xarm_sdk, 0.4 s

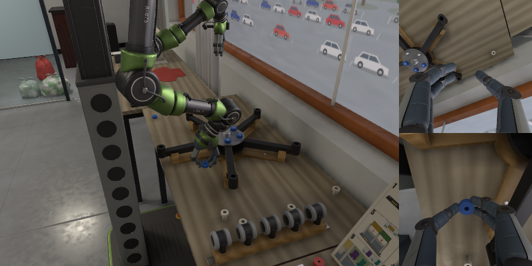R 206 -150 70, -4 14 -99, 100 2 -4, 19, tips 0 -18 145, 12 17 146, -12 19 147. L 450 301 362, 0 0 -100, 58 81 0, 36, tips 0 27 146, 12 -26 146, -12 -26 147. Base. Camera -85 -1026 740, 26 83 -50, 95 -32 -3
right.set_servo_cartesian([206.0, -150.0, 70.4, -177.9, -8.3, 91.1])
right.set_gripper_position(126)
right.move_thumb(0.0, -17.9, 145.0)
right.move_index(11.5, 16.6, 146.2)
right.move_middle(-11.5, 19.1, 146.9)
left.set_servo_cartesian([450.4, 300.5, 362.1, -180.0, 0.0, 144.4])
left.set_gripper_position(241)
left.move_thumb(0.0, 27.1, 145.5)
left.move_index(11.5, -25.5, 146.2)
left.move_middle(-11.5, -26.1, 146.8)
base.move(0.0, 0.0, 0.0)

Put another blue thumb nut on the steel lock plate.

right.set_servo_cartesian([238.4, -102.3, 99.1, -186.7, -5.9, 133.0])
right.set_gripper_position(28)
right.move_thumb(0.0, -6.0, 141.0)
right.move_index(11.5, 7.7, 143.2)
right.move_middle(-11.5, 7.1, 142.9)
left.set_servo_cartesian([450.5, 300.7, 362.1, -180.0, 0.0, 144.4])
left.set_gripper_position(242)
left.move_thumb(0.0, 27.9, 145.0)
left.move_index(11.5, -25.9, 146.3)
left.move_middle(-11.5, -26.0, 146.8)
base.move(-0.2, -0.1, 0.0)
